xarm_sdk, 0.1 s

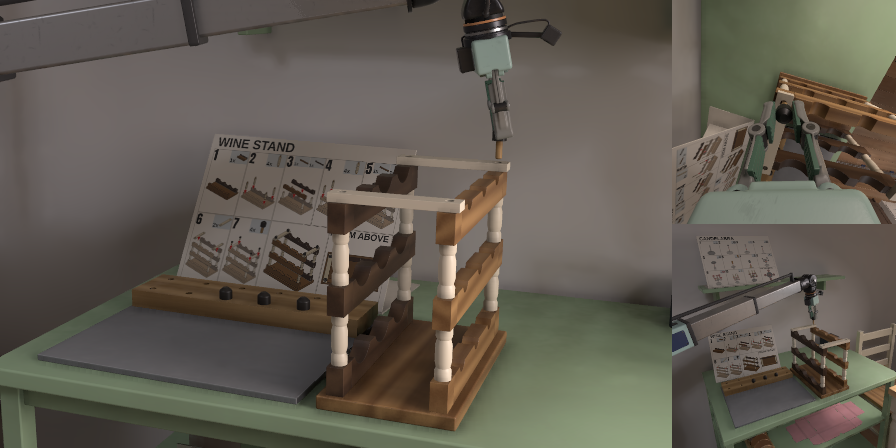R 1070 323 1146, 20 6 -98, 30 -95 0, 20. Camera 1332 -1122 1336, -33 92 -23, 94 34 1
arm.set_servo_cartesian([1070.4, 322.9, 1145.9, -180.0, -12.2, 17.6])
arm.set_gripper_position(177)

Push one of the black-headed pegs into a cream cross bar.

arm.set_servo_cartesian([1070.2, 323.3, 1134.5, -180.0, -12.2, 17.6])
arm.set_gripper_position(0)
